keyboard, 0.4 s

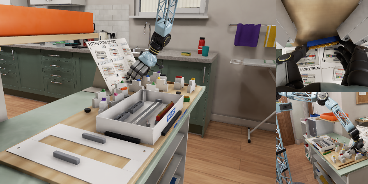R 6 310 1327, -46 88 11, -47 -14 -87, 96, tips 0 -54 175, 30 60 178, 0 65 179, -30 65 177. Camera 352, 1 29 96, 100 -2 0

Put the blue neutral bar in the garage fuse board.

> r9 w1 z12 thumb 0 -17 3 index 0 -1 1
